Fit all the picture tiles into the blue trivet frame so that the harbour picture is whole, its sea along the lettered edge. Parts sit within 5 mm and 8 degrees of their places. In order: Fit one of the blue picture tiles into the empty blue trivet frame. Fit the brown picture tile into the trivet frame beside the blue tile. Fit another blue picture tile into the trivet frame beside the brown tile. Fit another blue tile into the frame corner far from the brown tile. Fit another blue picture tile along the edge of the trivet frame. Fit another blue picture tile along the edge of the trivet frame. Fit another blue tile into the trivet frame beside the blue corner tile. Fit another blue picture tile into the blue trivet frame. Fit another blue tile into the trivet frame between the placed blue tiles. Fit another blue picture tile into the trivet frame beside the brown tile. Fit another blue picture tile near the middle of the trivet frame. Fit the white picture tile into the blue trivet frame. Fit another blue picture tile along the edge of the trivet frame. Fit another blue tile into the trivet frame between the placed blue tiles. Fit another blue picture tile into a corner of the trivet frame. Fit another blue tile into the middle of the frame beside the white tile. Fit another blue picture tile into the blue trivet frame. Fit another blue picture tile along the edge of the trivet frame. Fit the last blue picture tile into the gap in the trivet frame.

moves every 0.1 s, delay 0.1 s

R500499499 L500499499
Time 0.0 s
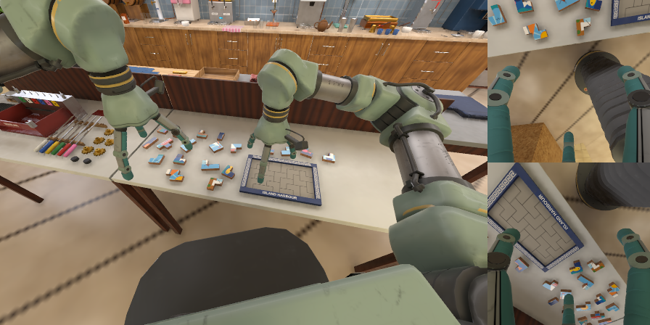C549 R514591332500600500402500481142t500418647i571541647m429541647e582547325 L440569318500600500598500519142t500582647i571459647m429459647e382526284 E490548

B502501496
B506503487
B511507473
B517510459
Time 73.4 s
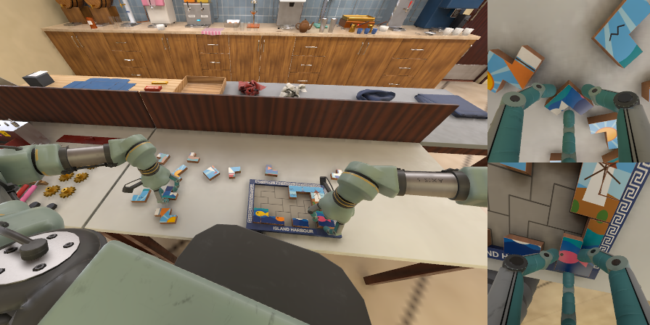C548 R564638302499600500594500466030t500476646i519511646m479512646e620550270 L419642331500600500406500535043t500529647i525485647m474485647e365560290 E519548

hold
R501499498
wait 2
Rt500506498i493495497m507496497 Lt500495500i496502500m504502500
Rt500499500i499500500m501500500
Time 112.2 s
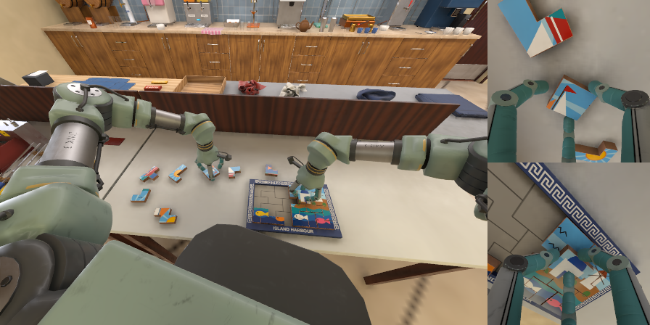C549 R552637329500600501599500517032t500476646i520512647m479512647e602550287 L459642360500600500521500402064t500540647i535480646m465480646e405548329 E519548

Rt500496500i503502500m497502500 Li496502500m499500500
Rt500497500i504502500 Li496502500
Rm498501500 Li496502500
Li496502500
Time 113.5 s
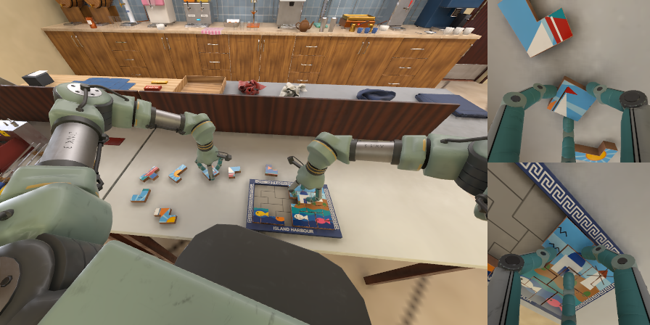C549 R552637329500600500599500517042t500472646i526515647m475515647e602550287 L459642360500600500521500402053t500537646i523486646m466480646e405548329 E519548

R501479498 L501486499t500488497m514509496
R501468499500502500500t500499500 L503479498500498500500
R502462499500506500500 L507475496500494501500
R507465502500520500500 L522477491500480500500
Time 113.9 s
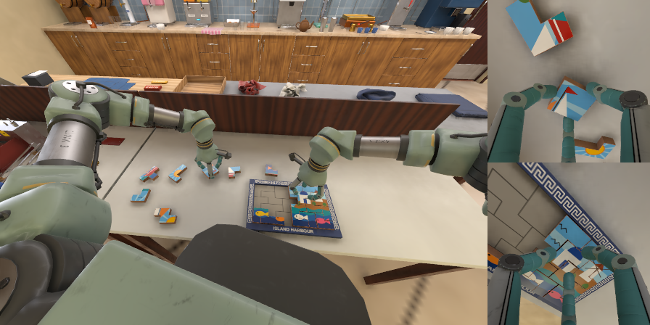C549 R552632329500600501599500516042t500471646i526515647m475515647e603546286 L460639359500600500521500402053t500537646i523487645m466480646e405546328 E519548

R514474505500535500500 L539483485500466500500
R519486507499547500500 L552490481500454500500
R521494507499551500500 L557495479500450500500e544505517
R520498507500553500500 L558498478499447500500
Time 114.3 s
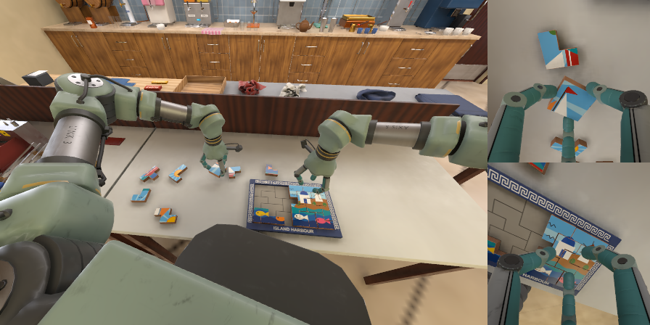C548 R556622331500600500598500480043t500471646i526515647m475515647e605541284 L471632356500600500554500416053t500537646i523486645m466480646e412544331 E519548

R520499507500553500500 L558499478500447500500
R520499507500553500500 L557499478500446500500
R520499507500553500500 L557498479500447500500
R520499508500554499500 L557498479500447499500
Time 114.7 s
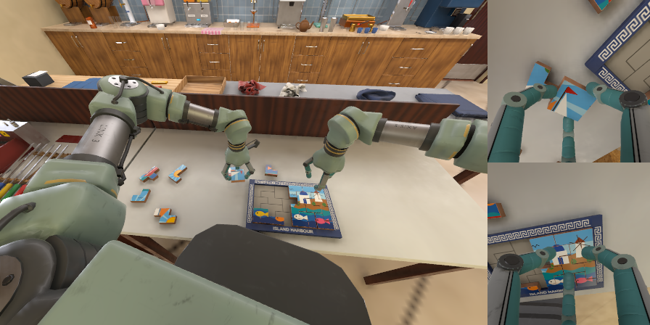C549 R563622334500600499565500424043t500471646i526515647m475515647e607544282 L492633348499600500594500466052t500537646i523486645m466480646e427548336 E519548

R519499508500554499500 L558498479500447499500
R519499507500553500500 L558500479501447500500
R520499507501553500500 L557501479500447500500
R520498508501553500500 L553502480500450500500
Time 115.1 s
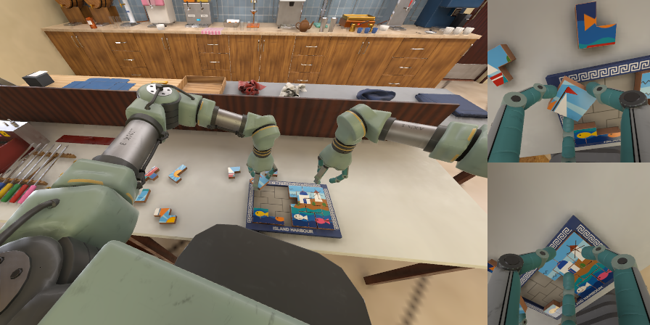C549 R570622337500600499503499400043t500471646i526515647m475515647e609547280 L513633341500600500595500531052t500537646i523486645m466480646e445553338 E519548

R519499507500553499500 L547503481500455499500
R517499507500550499500 L534503486501468499500i487506495m514510496
R515499506500545499500 L520503491501480499500
R510498504500533500500 L508502496500491500500
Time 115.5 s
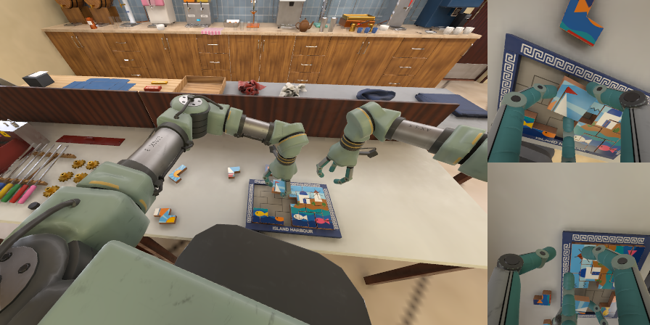C549 R577622340500600500441500419043t500471646i526515647m475515647e610550279 L530634335500600500564500577052t500536646i523486645m466480646e461559337 E519548

R506498502500520500500
hold
hold
hold
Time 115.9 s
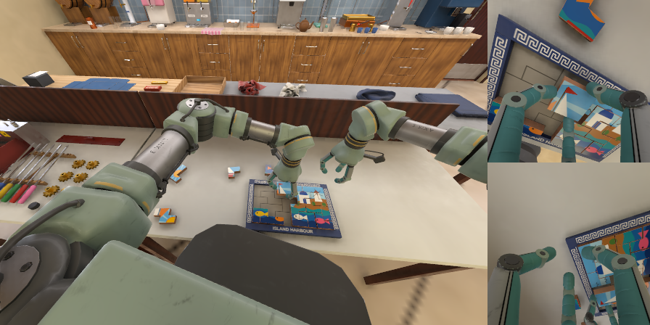C549 R581622342500600500419500442043t500471646i526515647m475515647e611551279 L533635334500600500557500582052t500536646i523486645m466480646e464560336 E519548

R499498499500500500500
hold
L498498500
L497498500
hold
L498499500
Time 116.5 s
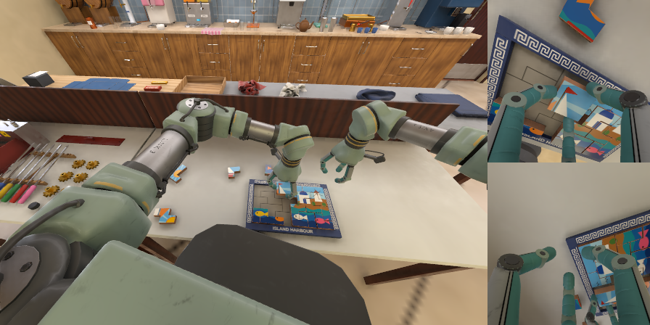C549 R581622342500600500419500442043t500471646i526515647m475515647e611551279 L532635334500600500557500582052t500536646i523486645m466480646e464560336 E519548

hold
R499499499 Li488506496m514510496
hold
L498499499
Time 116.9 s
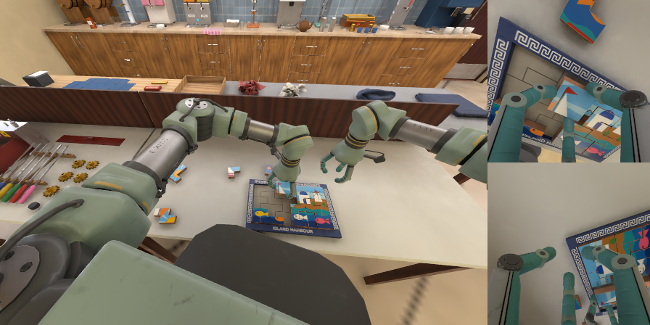C549 R581622342500600500419500442043t500471646i526515647m475515647e611551279 L532635335500600500557500582052t500537646i523486646m466480646e463560336 E519548

L497501499501500499500
L496503500501501499500
L497504500
L498503500
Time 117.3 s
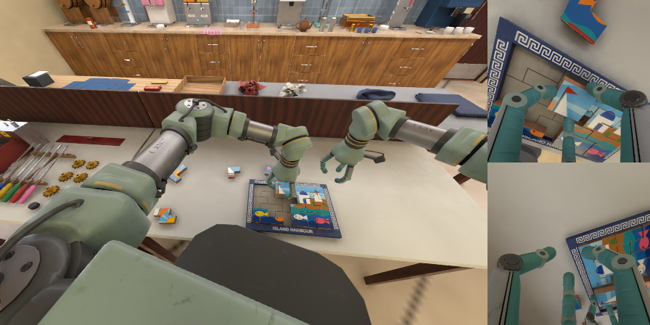C549 R581622342500600500419500442043t500471646i526515647m475515647e611551279 L532636335500600500558499582052t500537646i523486646m466480646e463561336 E519548

L499503499
L500503499
L500504498
L499504499
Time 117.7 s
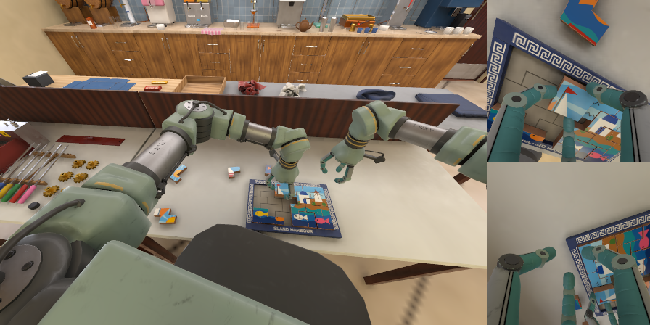C549 R581622342500600500419500442043t500471646i526515647m475515647e611551279 L531638335501600501558499581052t500537646i523486646m466480646e462562336 E519548

L499504499
L499502500
L500500500
L501499500
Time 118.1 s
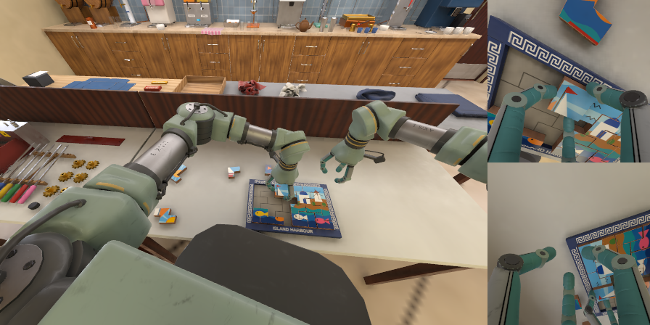C549 R581622342500600500419500442043t500471646i526515647m475515647e611551279 L532640335501600501558499581052t500537646i523486646m466480646e463563336 E519548

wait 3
Lt500491498i492505497m511508497
Lt500497499i497502499m504503499
Lt500501500i501500500m499500500
Lt500502500i502499500m498499500
